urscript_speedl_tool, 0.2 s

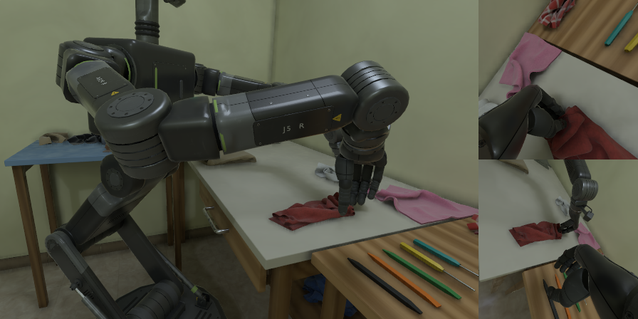R 204 201 465, 0 100 0, 44 0 90, 37, tips 15 21 124, 21 73 125, 4 73 125, -12 73 122, -28 75 109. L 327 317 728, -27 96 -2, -96 -27 -6, 2, tips 15 -36 125, 21 -53 126, 4 -52 126, -13 -48 122, -28 -49 109. Base. Camera 1139, 1 26 96, 100 -4 0

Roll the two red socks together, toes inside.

speedl(in_tool([0.000, 0.000, 0.000, 0.00, 0.00, 0.00]), a=5) # right
rq_move(156) # right
set_thumb([0.000, 0.000, 0.000]) # right
set_index([0.000, 0.000, 0.000]) # right
set_middle([0.000, 0.000, 0.000]) # right
set_ring([0.000, 0.000, 0.000]) # right
set_little([0.000, 0.000, 0.000]) # right
speedl(in_tool([0.000, 0.015, -0.042, 0.29, 0.01, -0.05]), a=5) # left
rq_move(255) # left
set_thumb([0.000, 0.000, 0.000]) # left
set_index([0.000, 0.000, 0.000]) # left
set_middle([0.000, 0.000, 0.000]) # left
set_ring([0.000, 0.000, 0.000]) # left
set_little([0.000, 0.000, 0.000]) # left
set_base([0.000, 0.000, 0.00])
